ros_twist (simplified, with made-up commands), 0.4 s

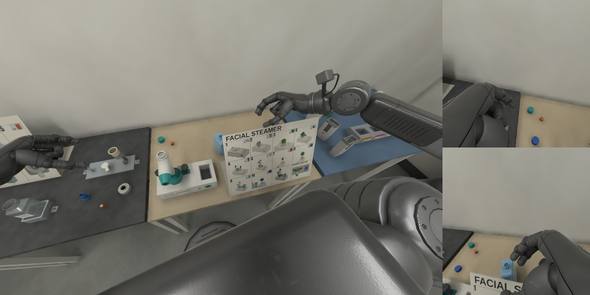R 344 -303 346, 12 70 -71, 98 -17 0, 44, tips 15 17 125, 24 76 126, 7 76 125, -10 40 66, -21 39 59. L 403 238 369, 18 -69 -70, -97 -25 0, 54, tips 16 0 125, 15 -93 126, 6 -44 74, -10 -40 66, -22 -39 59. Base. Head -23 54. Camera 57 -28 691, 54 -23 -81, -39 -92 0

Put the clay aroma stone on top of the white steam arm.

right_twist: {linear: {x: 0.002, y: -0.002, z: -0.001}, angular: {x: 0.00, y: 0.00, z: 0.00}}
right_gripper: {position: 0.045}
right_thumb: {thumb_x: 0.000, thumb_y: 0.000, thumb_z: 0.000}
right_index: {index_x: 0.000, index_y: 0.000, index_z: 0.000}
right_middle: {middle_x: 0.000, middle_y: 0.000, middle_z: 0.000}
right_ring: {ring_x: 0.000, ring_y: 0.000, ring_z: 0.000}
right_little: {little_x: 0.000, little_y: 0.000, little_z: 0.000}
left_twist: {linear: {x: 0.004, y: -0.003, z: 0.000}, angular: {x: 0.00, y: 0.00, z: 0.00}}
left_gripper: {position: 0.054}
left_thumb: {thumb_x: 0.000, thumb_y: 0.000, thumb_z: 0.000}
left_index: {index_x: 0.000, index_y: 0.000, index_z: 0.000}
left_middle: {middle_x: 0.000, middle_y: 0.000, middle_z: 0.000}
left_ring: {ring_x: 0.000, ring_y: 0.000, ring_z: 0.000}
left_little: {little_x: 0.000, little_y: 0.000, little_z: 0.000}
cmd_vel: {linear: {x: 0.057, y: -0.011}, angular: {z: -0.409}}
head: {pan: 0.00, tilt: 0.00}
